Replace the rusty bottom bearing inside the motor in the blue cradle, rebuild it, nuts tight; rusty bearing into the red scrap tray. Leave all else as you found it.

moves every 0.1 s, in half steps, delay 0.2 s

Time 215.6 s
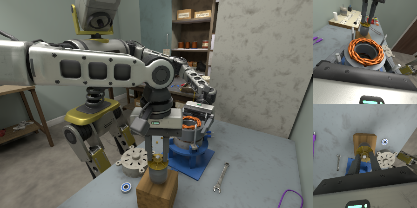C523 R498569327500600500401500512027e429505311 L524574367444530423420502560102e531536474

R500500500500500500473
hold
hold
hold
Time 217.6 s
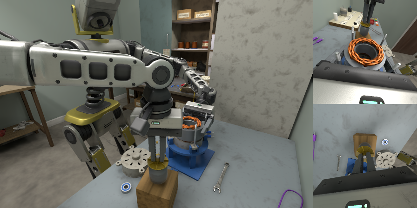C523 R498569327500600500401500512011e429505311 L524574367444530423420502560102e531536474

L496500502
hold
L496498499
L497498497
L498498496
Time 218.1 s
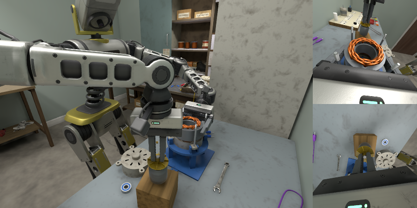C523 R498569327500600500401500512011e429505311 L524574367444530423420502559102e531536474

L500500494
L502500494
L504500495
L505500497
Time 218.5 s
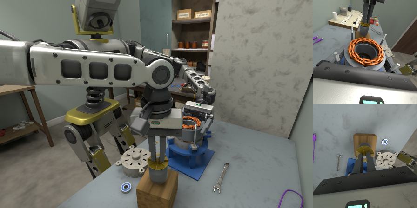C523 R498569327500600500401500512011e429505311 L524574367443530423420502560102e531536474

L506500500
hold
L504500501
L503500500
L501500498
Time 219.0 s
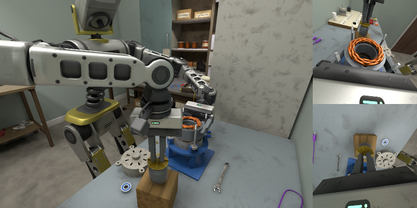C523 R498569327500600500401500512011e429505311 L524574367443530424420502560102e531536473

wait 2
L501502498
L501506498
L501510498
L501514498
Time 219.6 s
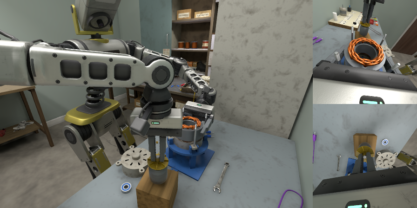C523 R498569327500600500401500512011e429505311 L524574367443530423420502560102e531536474

hold
hold
hold
hold
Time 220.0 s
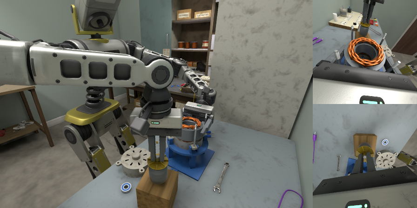C523 R498569327500600500401500512011e429505311 L524575368443529423420502560102e530537474

L498504496
L498498496
L500498497
hold
L500498500
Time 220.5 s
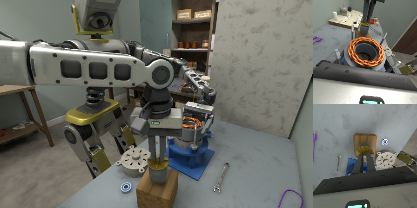C523 R498569327500600500401500512011e429505311 L524574367443530423420502560102e531537474

L497498500
L496498499e503492497
L494498498
L493498496
L494498495
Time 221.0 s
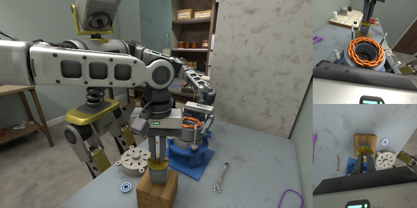C523 R498569327500600500401500512011e429505311 L524574367444530423420502559102e531536474

L495498493
L498498490
L501498490
L504498493
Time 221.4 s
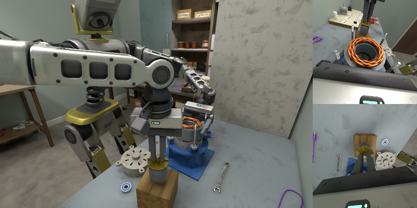C523 R498569327500600500401500512011e429505311 L524574367444531423420502559102e531536474

L505498494
L505500497
L504500498
L503498500
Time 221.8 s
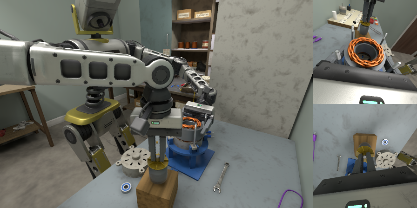C523 R498569327500600500401500512011e429505311 L524574367443531424420501560102e531536473

L501498498
L500498497
L498498496
hold
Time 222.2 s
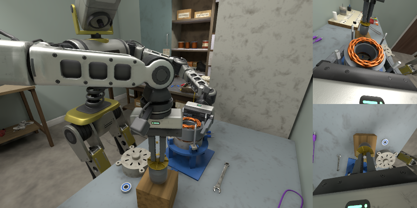C523 R498569327500600500401500512011e429505311 L524574367443530424420502560102e531536474

hold
L500504497
L500508497
hold
hold
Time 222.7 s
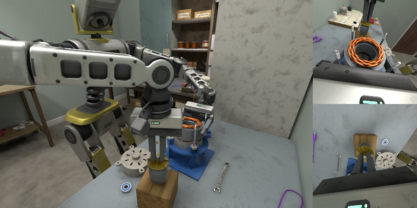C523 R498569327500600500401500512011e429505311 L524574367444530423420502560102e531536474

L500504494
L501498496
L501498498
L503498500
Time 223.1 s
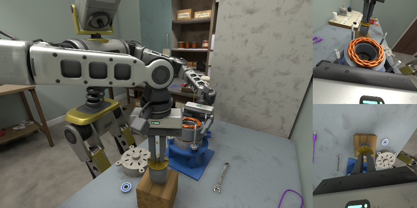C523 R498569327500600500401500512011e429505311 L524574367443530423420502560102e531536474

L502498501
L499498502
L497498500
L494498500
L493498496
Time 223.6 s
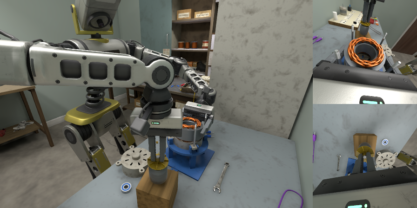C523 R498569327500600500401500512011e429505311 L524574367444530423420502560102e531536474

L495498493
L497498492
L498498490
L501498490
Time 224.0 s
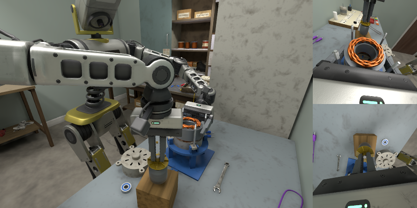C523 R498569327500600500401500512011e429505311 L524574367444531423420502560102e531536474

L505498491
L506498492
L508498497
L507498498
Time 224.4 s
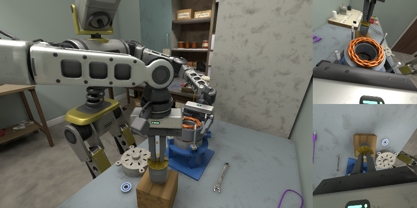C523 R498569327500600500401500512011e429505311 L524574367443531424420501560102e531536473

L504498501
L501498498
L498498496
L497498495
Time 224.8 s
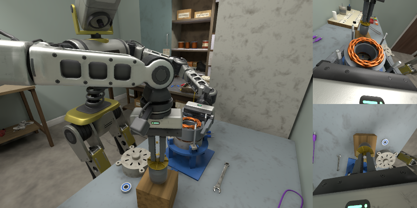C523 R498569327500600500401500512011e429505311 L524574367443531424420501560102e531536474

hold
hold
L498504496
L498508496
hold
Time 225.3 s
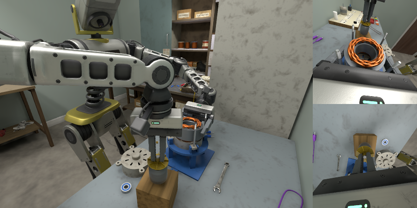C523 R498569327500600500401500512011e429505311 L524574367444531423420502560102e531536474

L497508495
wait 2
L497502495
L498498496
L500498497
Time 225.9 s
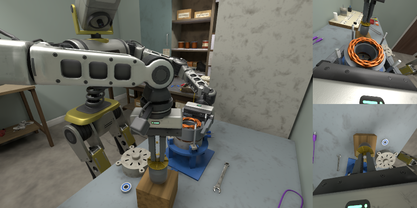C523 R498569327500600500401500512011e429505311 L524575368444530423420502560102e531537474

L501498498
L500498500
L496498502
L494498500
L493498499
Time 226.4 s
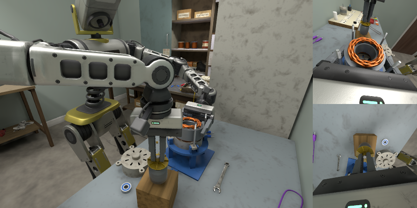C523 R498569327500600500401500512011e429505311 L524574367443531423420502560102e531536474

L494496495
L494494492
L495494490
L498494487
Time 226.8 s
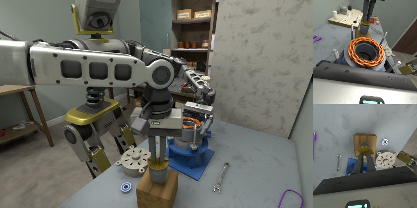C523 R498569327500600500401500512011e429505311 L524575367444531423420502559102e531536474

L503494487
L505494488
L508496491
L510496495
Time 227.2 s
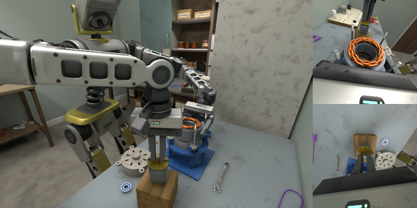C523 R498569327500600500401500512011e429505311 L524575367443532424420500561102e531536473

L506494500
L504494501
L498494499
L494494495
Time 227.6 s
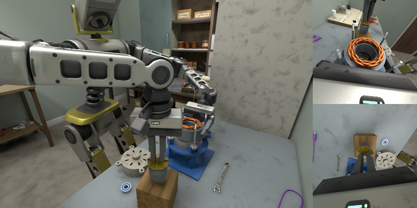C523 R498569327500600500401500512011e429505311 L525575367443532424420501561102e531536473

hold
hold
L495500496
L495504496
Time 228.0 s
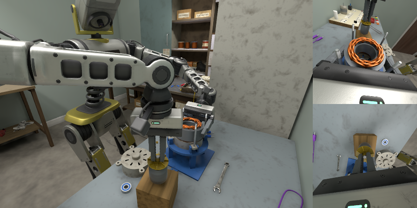C523 R498569327500600500401500512011e429505311 L525575367444532423420501559102e531536474

L495506496
hold
hold
L497502497
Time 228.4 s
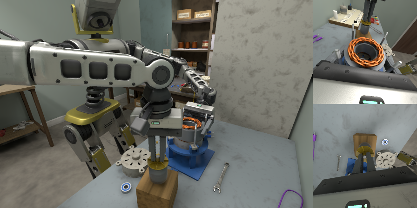C523 R498569327500600500401500512011e429505311 L525575367444532424420501560102e531536474

hold
L498502499
L500502503500500500500
L500504506502500501500
L502506507
L502508507503502500500
L502510504
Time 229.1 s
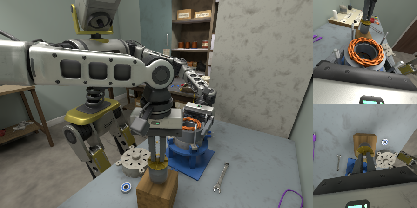C523 R498569327500600500401500512011e429505311 L524575367444532424420502560102e531536474

L502510501501500498500
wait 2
L502504501
L502504501501500498510
L502502501
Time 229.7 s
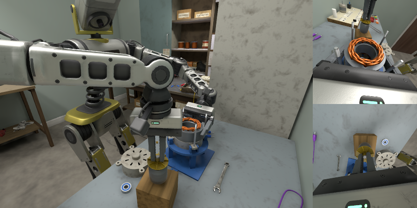C523 R498569327500600500401500512011e429505311 L524576368443532424420500560102e531536473

hold
hold
R500496500 L500498503
R500484500 L507490511e506486508
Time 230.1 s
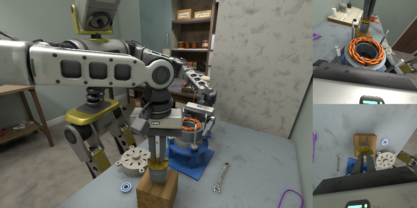C523 R498569327500600500401500512011e429505311 L525576368443533425420500560110e531536473

R500466500 L516480521
R500446500 L529464537
R499430502 L536454554
R502418501 L533454563
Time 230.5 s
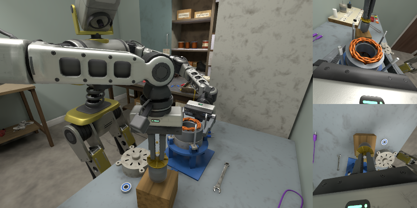C523 R498567327500600500401500512011e428504311 L526574370443533425420500560110e532534476

R503410503 L521460568
R510400513500494500500 L502470578501500498500
R518394531500490500500 L487476589
R533404554498488499500e545452528 L478484594e485476592
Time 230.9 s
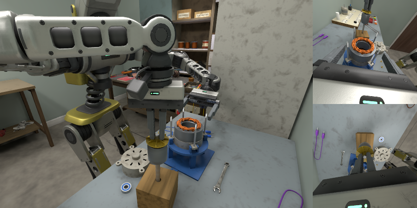C523 R498550327500600500401500512011e428499312 L533565383443533425420500560110e533528488

R547420571498486499500e558452537 L475486594
R553436582500486500500e570458544 L472488594
R558446589500488500500e575466551 L471490593502502501500
R558452592500488500500e574470558 L470490590
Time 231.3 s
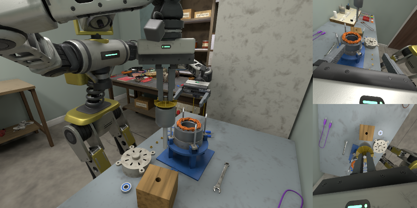C523 R504532336500600500400500504011e438489317 L530561401444534424420501560110e530523508

R558458592500488497500e569470564 L473490584501502498500
R555472589500488497500e563478564 L478492566
R550490580500488500500e557490559 L485494542
R535528554500492500500e540510534 L494498519
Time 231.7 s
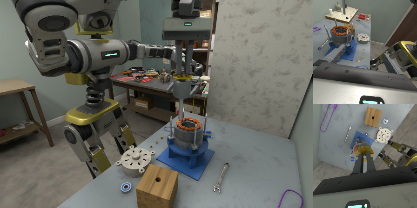C523 R518520358500600500400500493011e454482330 L523558423444535425420500560110e521520526

R519562527500494500500e517526504 L499500504
R506586508e508534488
R499590502
R497570500
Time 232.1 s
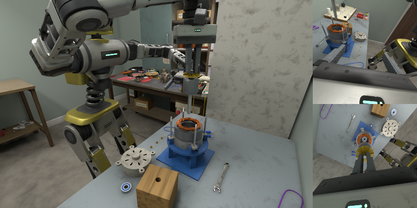C523 R526526370500600500401500486011e463484338 L521558429444535425420500560110e518519530

R498542499
R500516500
hold
R499494502
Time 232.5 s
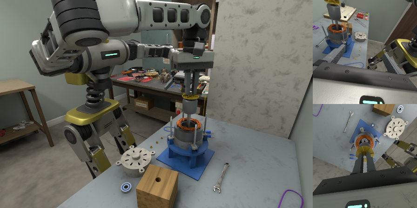C523 R526541371500600500401500486011e464491335 L521557428444535425420500560110e518519530

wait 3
L499500502
L499502502
hold
L499500502
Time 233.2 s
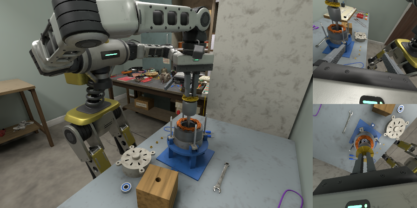C523 R526543371500600500401500486011e464491335 L521558428444535425420500560110e518519530

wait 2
R500508500
R500520500
R500528500
R500528500
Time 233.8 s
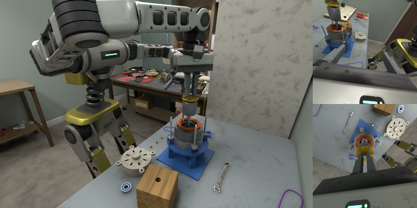C523 R526544371500600500401500486011e464491334 L521558429444535425420500560110e518519530

R499520502
R499510502
hold
R498506499
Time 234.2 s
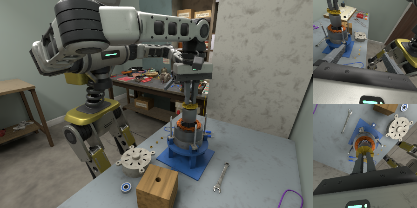C523 R526550371500600500401500486011e464494334 L521558429444535425420500560110e517519530

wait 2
R498506499
R498512499
R498528499
R500544500
